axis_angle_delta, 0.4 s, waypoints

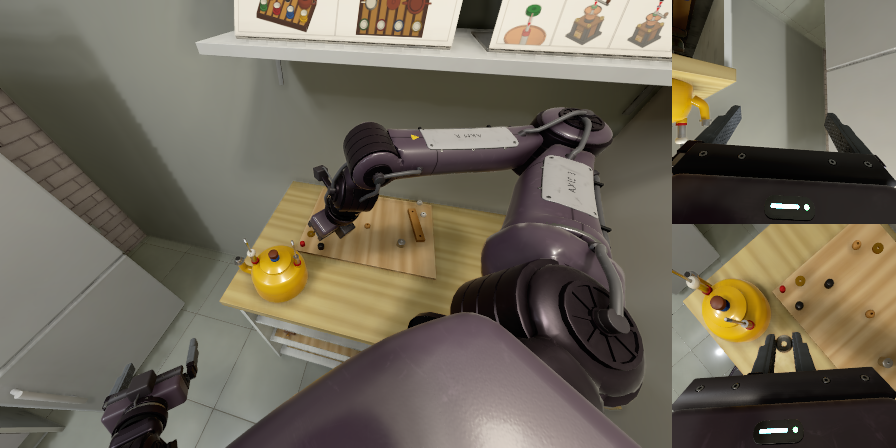R 434 -236 212, 43 4 -90, 10 -100 0, 21. L 427 201 86, 88 -9 -47, 16 98 9, 110. Base. Head -35 48. Camera 117 -47 649, 55 -38 -74, -57 -82 0

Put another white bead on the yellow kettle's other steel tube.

right position: 1.2 8.1 1.4; rotation: -0.01 -0.01 -1.00 4.9; gripper: 0.0
left position: 0.0 0.1 -0.1; rotation: -0.96 0.10 -0.25 0.1
base: 0.0 0.0 0.0
head: 0.1 0.0
